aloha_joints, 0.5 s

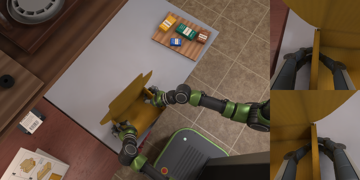R joints -14 -16 102 37 -41 77, 498 -105 777, 66 -9 -75, -13 -99 1, 4, tips 0 -9 145, 12 12 147, -12 12 146. L joints -1 -11 98 51 -62 54, 520 126 776, 64 -8 -76, -12 -99 0, 3, tips 0 9 144, 12 -12 146, -12 -12 146. Torso joints 636. Base. Camera 330 244 1994, 18 -26 -95, -81 -59 0
[-0.021, -0.194, 1.706, 0.896, -1.090, 0.942, 0.03, 0.000, 0.009, 0.144, 0.012, -0.012, 0.146, -0.012, -0.012, 0.146, -0.251, -0.285, 1.781, 0.654, -0.722, 1.346, 0.03, 0.000, -0.009, 0.145, 0.012, 0.012, 0.147, -0.012, 0.012, 0.146, 0.636, 0.000, 0.000, 0.000]

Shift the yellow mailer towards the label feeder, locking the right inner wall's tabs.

[-0.091, -0.028, 1.544, 0.837, -0.967, 1.074, 0.00, 0.000, -0.011, 0.133, 0.012, 0.006, 0.138, -0.012, 0.006, 0.138, -0.099, -0.041, 1.558, 0.806, -0.913, 1.101, 0.00, 0.000, 0.012, 0.133, 0.012, -0.008, 0.138, -0.012, -0.005, 0.139, 0.637, 0.000, 0.000, 0.000]
